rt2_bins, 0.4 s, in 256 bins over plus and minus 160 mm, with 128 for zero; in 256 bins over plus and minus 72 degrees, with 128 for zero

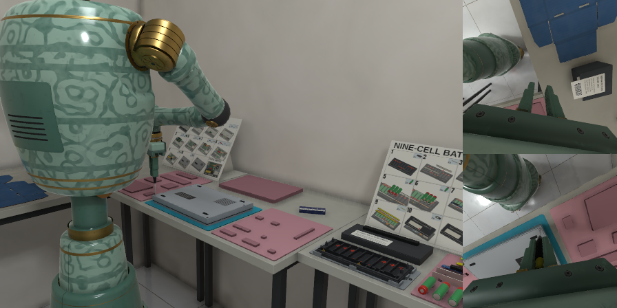R 334 19 115, 1 -1 -100, 54 84 0, 12. L 264 387 199, 1 0 -100, 76 64 1, 22. Base. Camera -785 -831 506, 88 42 -22, 43 -90 1

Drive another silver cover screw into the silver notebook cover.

0 127 127 132 128 128 218 254 128 128 128 128 128 128 204 128 128 128
